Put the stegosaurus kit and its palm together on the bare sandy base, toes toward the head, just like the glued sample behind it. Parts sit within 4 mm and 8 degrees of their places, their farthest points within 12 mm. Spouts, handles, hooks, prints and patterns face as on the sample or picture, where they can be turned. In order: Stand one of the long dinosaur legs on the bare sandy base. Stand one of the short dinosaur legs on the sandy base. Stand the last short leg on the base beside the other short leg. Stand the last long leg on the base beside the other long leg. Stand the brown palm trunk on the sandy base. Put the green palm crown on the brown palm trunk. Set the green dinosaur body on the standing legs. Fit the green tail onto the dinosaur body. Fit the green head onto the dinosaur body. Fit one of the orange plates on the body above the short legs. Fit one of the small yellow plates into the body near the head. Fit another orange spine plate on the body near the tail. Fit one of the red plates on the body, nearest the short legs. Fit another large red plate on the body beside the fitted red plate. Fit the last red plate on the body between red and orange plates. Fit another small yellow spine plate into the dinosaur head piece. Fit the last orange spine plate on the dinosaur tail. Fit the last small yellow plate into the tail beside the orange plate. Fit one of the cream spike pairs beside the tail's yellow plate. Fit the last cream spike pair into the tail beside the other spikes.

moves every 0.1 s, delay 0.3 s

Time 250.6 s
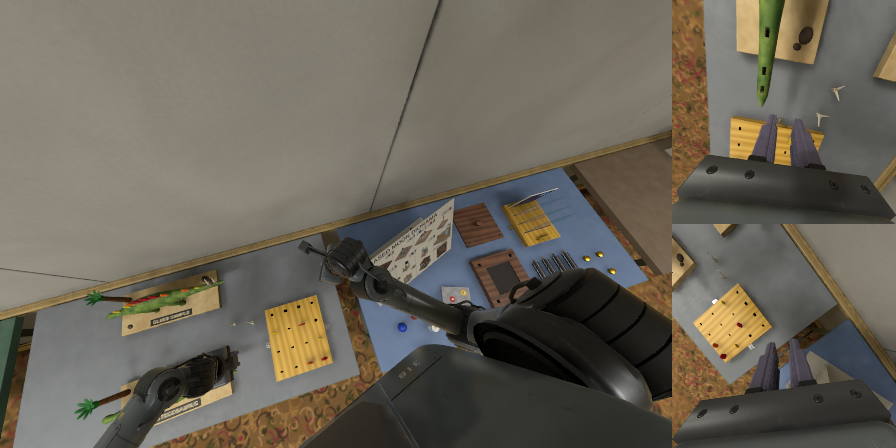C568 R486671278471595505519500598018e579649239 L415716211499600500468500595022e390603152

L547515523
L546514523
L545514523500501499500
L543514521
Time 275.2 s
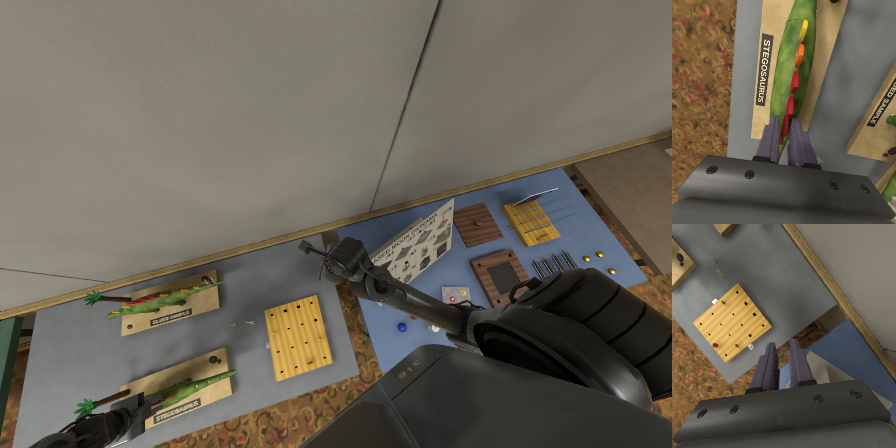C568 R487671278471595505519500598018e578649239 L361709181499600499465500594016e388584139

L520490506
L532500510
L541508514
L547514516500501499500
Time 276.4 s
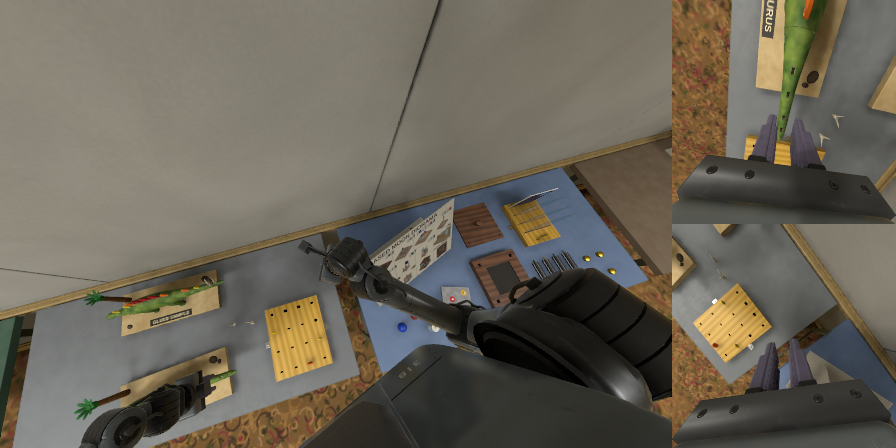C568 R486671278471596505519500598018e578649239 L401710195499600500467500594022e389590141

L548515516e510531520
L548516516e513534521
L549516516e516534522
L548515517501501500500e519533523
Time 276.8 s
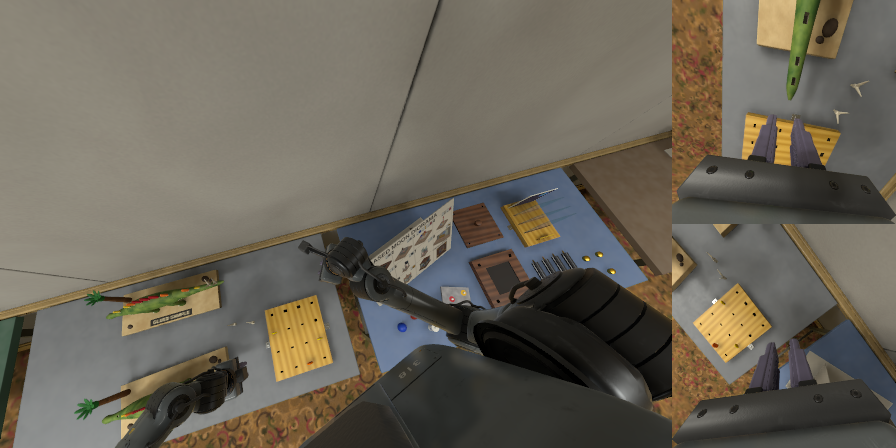C568 R486671278471595505519500598018e579649239 L423717203500600500468500595022e391604149

L549515516
L549515516
L548515516500501500500
L546515515
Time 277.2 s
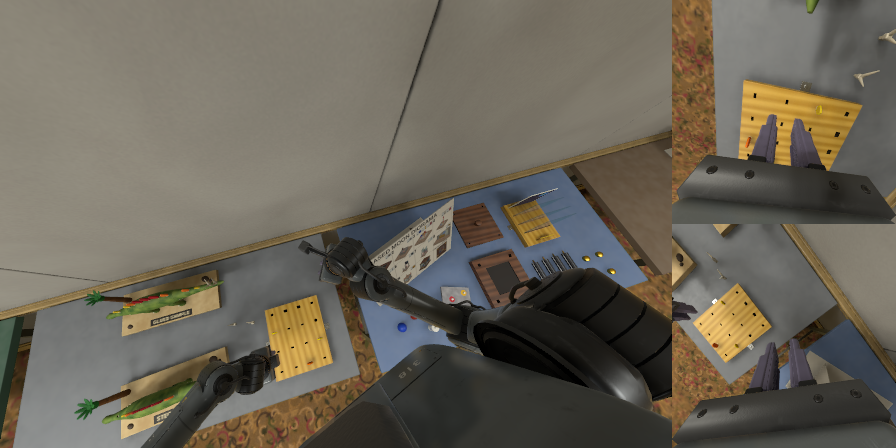C568 R487671278471596505519500598018e579649239 L444724210500600500469500595022e398619159

L544515515
L537513513
L528511509
L517510506
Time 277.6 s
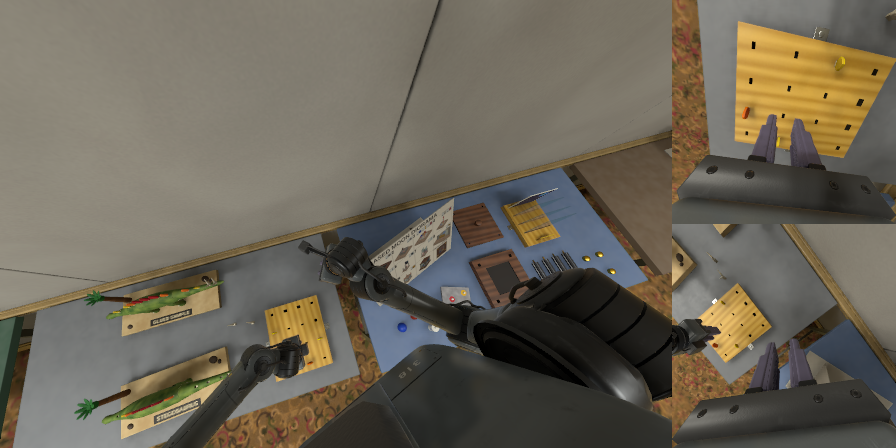C568 R487671278471596505519500598018e579649239 L466731218500600500470500595022e410632169

L510508503
L505506502
L501505501
L500504500
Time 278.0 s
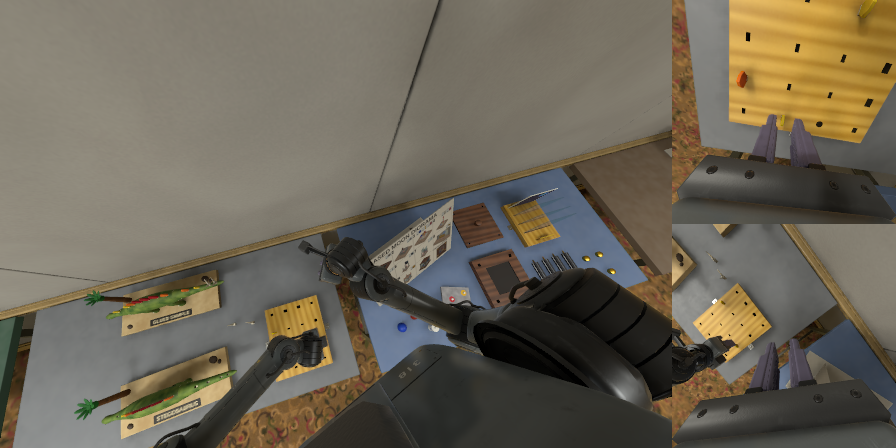C568 R487671278471596505519500598018e578649239 L479736222500600500470500595022e420639176

hold
hold
hold
hold
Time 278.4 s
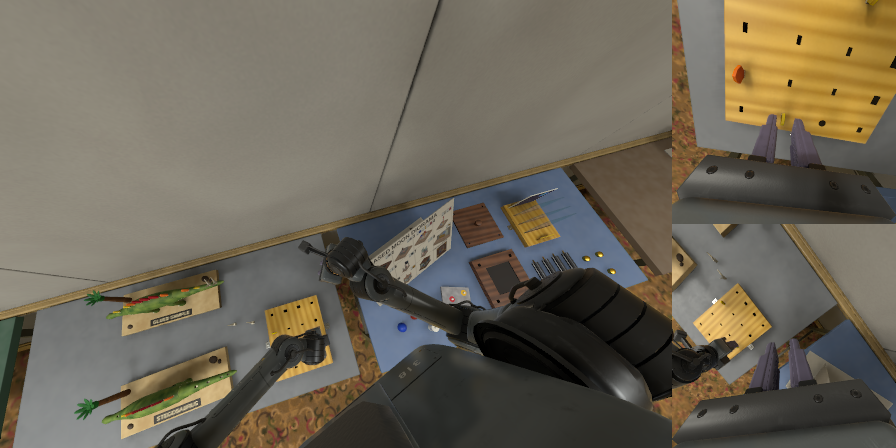C568 R486671278471595505519500598018e579649239 L480739223500600500470500595022e421640177

L500502500
L500505500
L500509500
L500511500
L501511500
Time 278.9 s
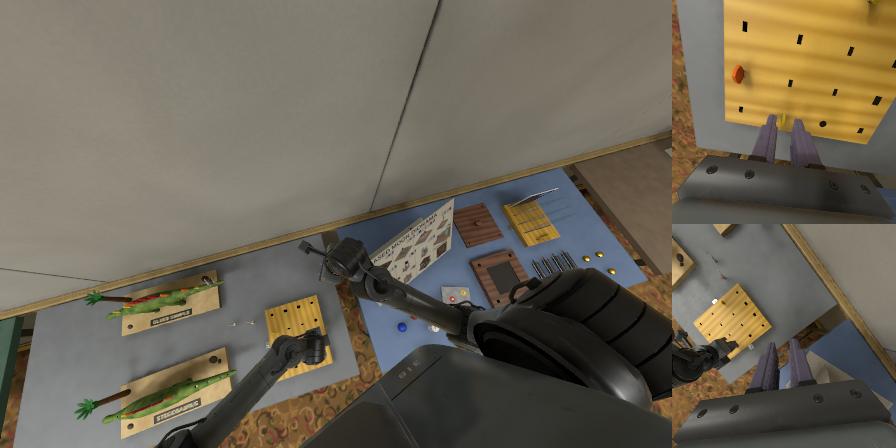C568 R487671278471595505519500598018e579649239 L480740223500600500470500595022e421640177

L501509499
L501506500
L501504500
hold
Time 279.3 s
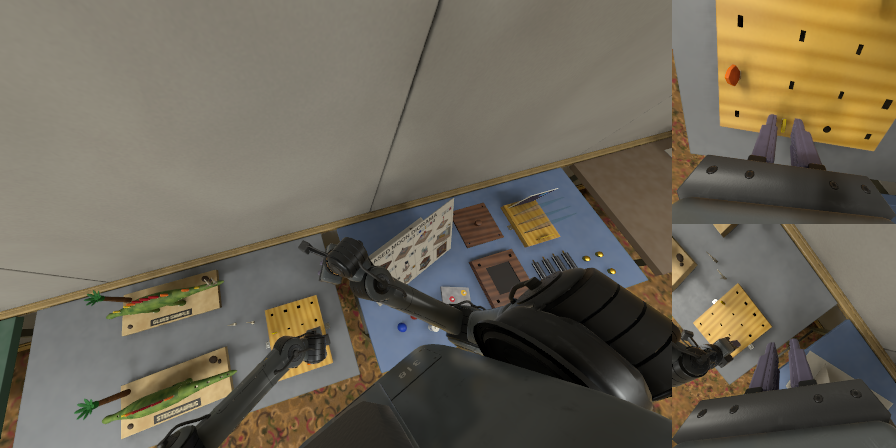C568 R487671278471595505519500598018e579649239 L480744222500600500470500595022e422640178

hold
L499500500500501500477
hold
hold
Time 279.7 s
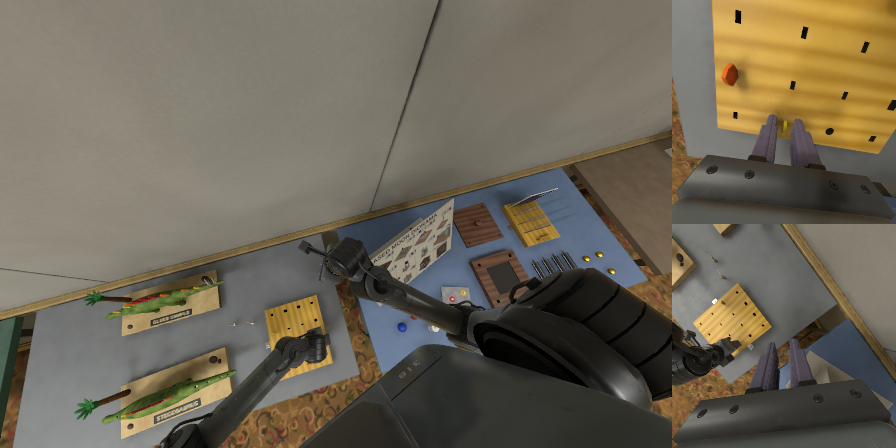C568 R487671278471595505519500598018e579649239 L480746222500600500470500595022e423640179

hold
hold
hold
hold
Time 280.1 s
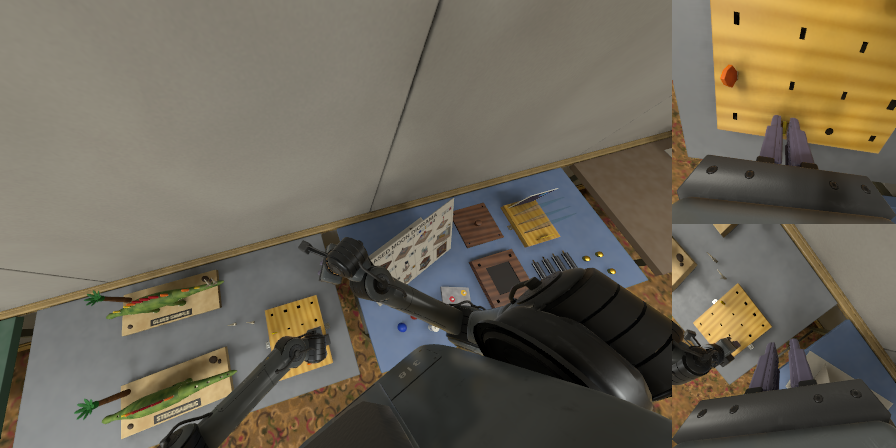C568 R487671278471595505519500598018e579649239 L480746222500600500471500596005e423640179

hold
L500497500e498499502
L500493500e496498501
L500487500
L500482500
L500481500
